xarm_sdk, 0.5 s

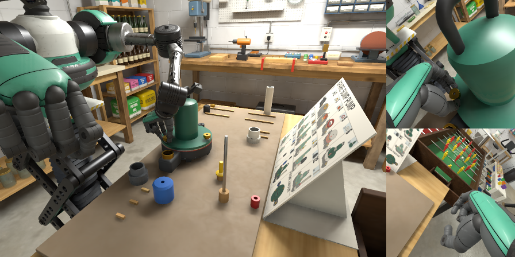R 535 -360 1124, 0 1 -100, 100 7 0, 14, tips 18 26 107, 17 68 108, 7 43 74, -10 41 66, -22 39 60. L 388 71 911, -1 17 -99, 91 -40 -8, 19, tips 15 -25 125, 24 -60 126, 7 -57 126, -10 -40 66, -21 -39 59. Base. Camera 753 -484 1254, -38 82 -43, 91 41 -3
right.set_servo_cartesian([535.1, -360.4, 1124.4, -179.9, -0.4, 94.1])
right.set_gripper_position(124)
right.move_thumb(17.6, 26.4, 106.6)
right.move_index(17.5, 67.7, 107.9)
right.move_middle(6.5, 43.3, 74.5)
right.move_ring(-10.0, 40.6, 66.0)
right.move_little(-21.7, 38.7, 59.7)
left.set_servo_cartesian([388.4, 70.8, 911.5, -175.4, -8.8, 65.8])
left.set_gripper_position(164)
left.move_thumb(15.2, -24.9, 125.0)
left.move_index(24.5, -59.7, 126.2)
left.move_middle(6.5, -57.1, 126.4)
left.move_ring(-10.3, -40.3, 66.2)
left.move_little(-21.4, -38.8, 59.3)
base.move(0.0, 0.0, 0.0)

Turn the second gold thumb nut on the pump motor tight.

right.set_servo_cartesian([535.5, -359.7, 1124.1, -179.9, -0.4, 94.1])
right.set_gripper_position(127)
right.move_thumb(17.6, 26.5, 106.6)
right.move_index(17.6, 67.5, 107.9)
right.move_middle(6.5, 43.3, 73.7)
right.move_ring(-10.0, 40.4, 65.5)
right.move_little(-21.5, 38.6, 59.7)
left.set_servo_cartesian([390.1, 72.1, 911.3, -174.8, -9.4, 17.1])
left.set_gripper_position(1)
left.move_thumb(17.5, -56.3, 114.1)
left.move_index(20.9, -44.5, 120.1)
left.move_middle(5.3, -44.4, 118.9)
left.move_ring(-10.2, -40.1, 60.6)
left.move_little(-20.0, -39.8, 54.0)
base.move(0.0, 0.1, 0.0)
